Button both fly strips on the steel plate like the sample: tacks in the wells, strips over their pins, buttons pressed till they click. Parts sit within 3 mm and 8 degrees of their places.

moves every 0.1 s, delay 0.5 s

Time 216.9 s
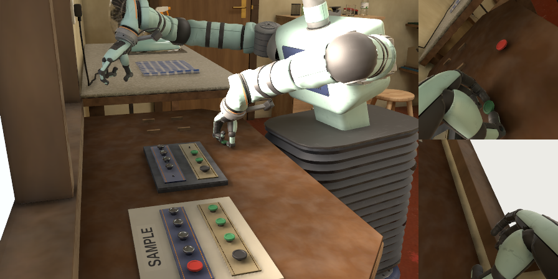C520 R436561532500600500435500424034t512508593i513571594m506536562e474534618 L509599513500600500554500416008t515475590i515446592m505463563e564528440

L501496501t501496499i501504499m500500497
L501492501i500503499m500500497
L501488501t500498500
L501485501t500499500i500502500m500500498
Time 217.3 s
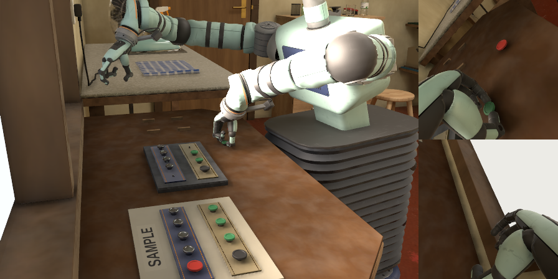C520 R436561532500600500435500424034t512508593i513571594m506536562e474534618 L509599513500600500554500416008t514476590i515448592m505463562e564528440

L496483497500498500500
L486483490500496500500
L475485482500493500500i500502499e499493502
L467488475500491500500
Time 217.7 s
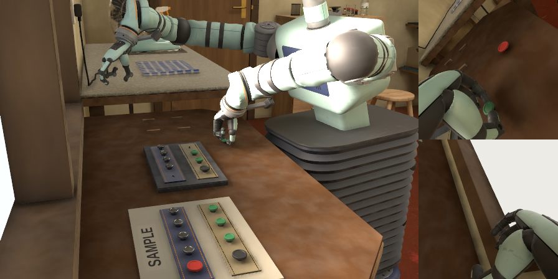C520 R436561532500600500435500424034t512508593i513571594m506536562e474534618 L509597513500600500554500416007t515475590i515449591m506463558e564528440

L465492474500490500500
L468498477499490500500
L474502482499490500500t500498499
L483503487500492501500t501497499i501504499
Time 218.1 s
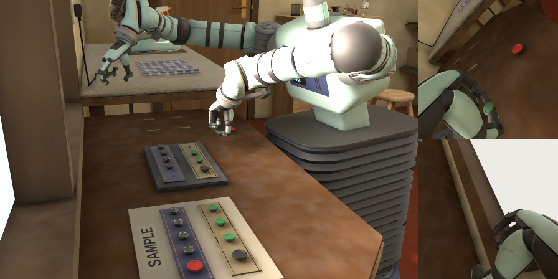C520 R436561532500600500435500424034t512508593i513571594m506536562e474534618 L503590509500600500559500419007t515475590i515448592m506463557e565523440

L491502493500494501500i501504498m500500499
L497501498t500497499
L500499500i500503499
Li500502499m500500501
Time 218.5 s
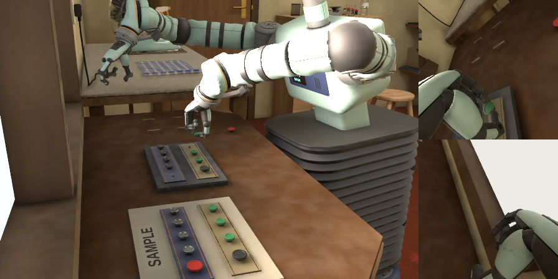C520 R436561532500600500435500424034t512508593i513571594m506536562e474534618 L490588499501600499569499428007t515475590i515448592m506463557e563524441

hold
L501502502t500498499
L502506505
L502508505
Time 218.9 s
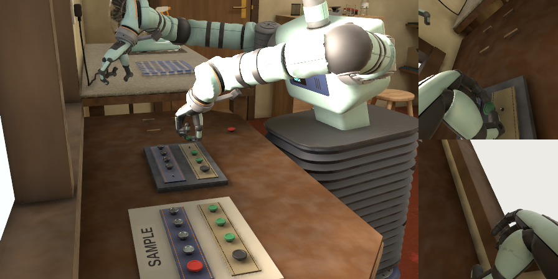C520 R436561532500600500435500424034t512508593i513571594m506536562e474533618 L486590496500600500574500433007t515475590i515449592m506463556e562525442

L501506503
L501503501
L501502500
L501502501
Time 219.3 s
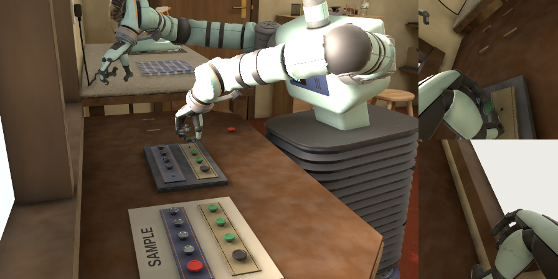C520 R436561532500600500435500424034t512508593i513571594m506536562e474534618 L486591497500600500574500433007t515475590i515449592m506463557e561526442

L501502501
hold
hold
hold
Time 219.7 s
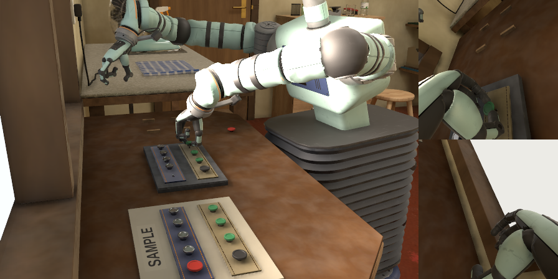C520 R436561532500600500435500424034t512508593i513571594m506536562e474534618 L486594498500600500574500433007t515475590i515449592m506463557e560527442

Lt500499500i500502500
Lt501500500i500501500
Lt500501500i500499500
Lt500502500i500498500
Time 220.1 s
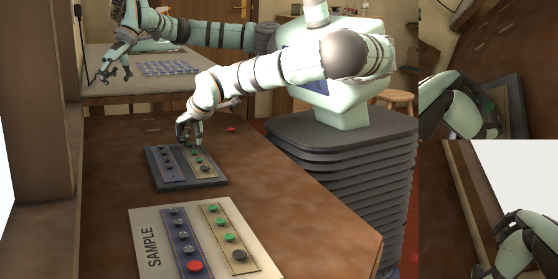C520 R436561532500600500435500424034t512508593i513571594m506536562e474534618 L486595498500600500574500433007t515475590i515449592m506463557e560527442

Lt499503500i500497500
hold
Li500497499m500500501
Lt500499500m500500503
